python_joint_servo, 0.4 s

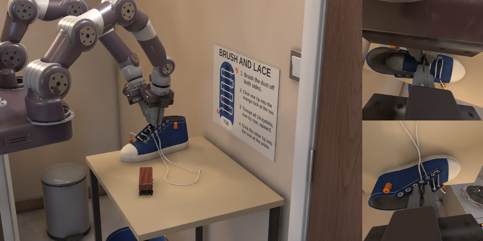R joints -14 44 15 86 23 35 86, 489 -31 138, -3 22 -97, -100 1 4, 12. L joints -11 21 61 62 51 33 -125, 489 8 134, 13 -45 -88, -99 2 -15, 2. Torso joints 792. Base. Camera -353 -1557 782, 50 80 -35, 85 -53 -1
right.servo_j([-0.243, 0.773, 0.266, 1.500, 0.397, 0.618, 1.503])
right.gripper.move(0.012)
left.servo_j([-0.197, 0.369, 1.059, 1.089, 0.890, 0.572, -2.181])
left.gripper.move(0.002)
torso.move(0.792)
base.move(0.000, 0.000, 0.000)

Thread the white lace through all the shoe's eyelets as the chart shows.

right.servo_j([-0.243, 0.770, 0.267, 1.503, 0.399, 0.615, 1.500])
right.gripper.move(0.000)
left.gripper.move(0.000)
